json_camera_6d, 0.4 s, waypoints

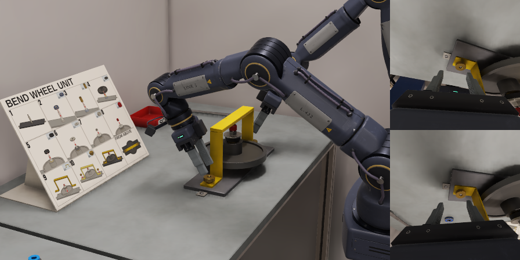R 188 -15 1835, -45 80 39, -23 32 -92, 56. L 27 91 1555, 46 87 19, 23 -32 92, 56. Base. Camera 1527, -1 -94 -33
{"right": {"position": [0.188, -0.015, 1.835], "rotation": [0.862, 0.505, -0.038, -0.227, 0.318, -0.920], "gripper": 0.056}, "left": {"position": [0.027, 0.091, 1.555], "rotation": [-0.857, 0.380, 0.348, 0.231, -0.321, 0.918], "gripper": 0.056}, "base": [0.000, 0.000, 0.000]}

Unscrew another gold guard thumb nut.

{"right": {"position": [0.189, -0.008, 1.837], "rotation": [0.863, 0.503, -0.039, -0.227, 0.318, -0.921], "gripper": 0.056}, "left": {"position": [0.027, 0.091, 1.554], "rotation": [-0.857, 0.380, 0.348, 0.231, -0.321, 0.918], "gripper": 0.056}, "base": [0.000, 0.000, 0.000]}
